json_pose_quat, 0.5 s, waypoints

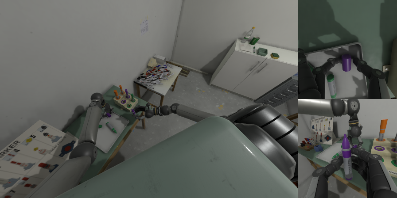R 474 -85 122, 40 90 -16, 90 -42 -9, 15, tips 0 -17 144, 23 15 146, 0 15 147, -23 16 146. L 622 118 22, -1 2 -100, 31 -95 -2, 28, tips 0 24 144, 23 -102 129, 0 -22 146, -23 -103 129. Base. Camera 120 -33 805, 52 -25 -82, -43 -90 0
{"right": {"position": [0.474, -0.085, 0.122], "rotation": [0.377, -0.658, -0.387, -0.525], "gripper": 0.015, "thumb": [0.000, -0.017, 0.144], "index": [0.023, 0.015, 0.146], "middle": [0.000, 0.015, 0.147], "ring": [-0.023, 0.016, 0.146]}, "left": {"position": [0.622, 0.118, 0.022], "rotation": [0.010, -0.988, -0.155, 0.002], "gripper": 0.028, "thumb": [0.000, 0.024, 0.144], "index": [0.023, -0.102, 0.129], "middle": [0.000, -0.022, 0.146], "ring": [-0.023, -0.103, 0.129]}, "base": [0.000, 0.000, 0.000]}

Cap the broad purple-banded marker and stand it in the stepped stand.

{"right": {"position": [0.475, -0.084, 0.122], "gripper": 0.000, "thumb": [0.000, 0.009, 0.131], "index": [0.023, 0.000, 0.139], "middle": [0.000, -0.001, 0.140], "ring": [-0.023, 0.000, 0.141]}, "left": {"position": [0.621, 0.118, 0.021], "gripper": 0.021, "thumb": [0.000, 0.020, 0.144], "index": [0.023, -0.102, 0.130], "middle": [0.000, -0.018, 0.146], "ring": [-0.023, -0.102, 0.130]}}
